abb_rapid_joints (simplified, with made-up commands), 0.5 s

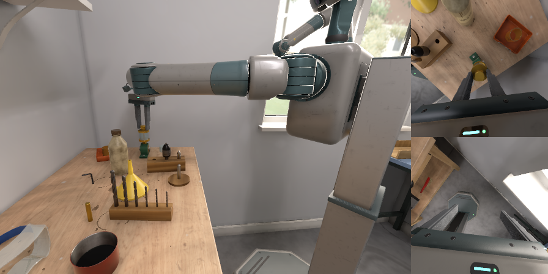R joints -14 146 28 139 -48 54 -123, 369 -242 324, 0 0 -100, 0 -100 0, 128. L joints 86 40 -82 66 -95 94 -38, 739 381 155, 0 0 -100, 89 45 0, 40. Torso joints 784. Base. Camera -157 773 407, 70 -65 -30, -67 -74 4
T_ROB_R: MoveAbsJ [-14.3,145.8,27.6,139.5,-47.5,53.9,-123.3], v10, fine, tool0;
T_ROB_R: g_MoveTo 128.0;
T_ROB_L: MoveAbsJ [85.7,40.4,-81.7,65.9,-95.4,93.6,-38.1], v10, fine, tool0;
T_ROB_L: g_MoveTo 40.3;
Set_torso [784.4];
Set_base [0.0,0.0,0.0];

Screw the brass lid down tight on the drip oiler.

T_ROB_L: MoveAbsJ [84.4,40.5,-79.2,66.2,-96.9,94.5,34.9], v20, fine, tool0;
Set_base [0.1,0.0,0.0];
